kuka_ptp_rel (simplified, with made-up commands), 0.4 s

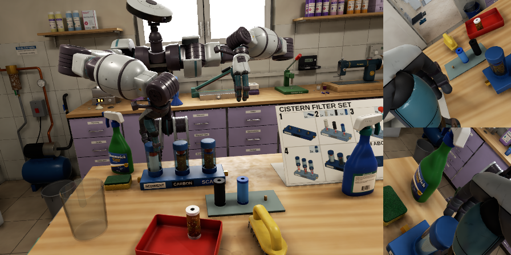R joints 114 12 -106 74 120 -108 -147, 670 10 163, -1 2 -100, -88 -47 0, 63, tips 22 16 153, 30 100 154, 5 99 154. L joints 136 91 -105 138 71 -74 51, 507 369 294, 0 -1 -100, -100 -2 0, 46, tips 21 -25 153, 30 -91 155, 6 -91 154. Torso joints 512. Base. Camera 1613 166 522, -95 0 -31, 2 100 -7

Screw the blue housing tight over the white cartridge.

R: PTP_REL {A1 0.84, A2 -0.56, A3 -0.96, A4 0.64, A5 -1.09, A6 -0.34, A7 -3.31}
R: GRIP(62.7)
L: PTP_REL {A1 0.10, A2 0.13, A3 0.12, A4 -0.05, A5 0.14, A6 -0.01, A7 -0.19}
L: GRIP(45.8)
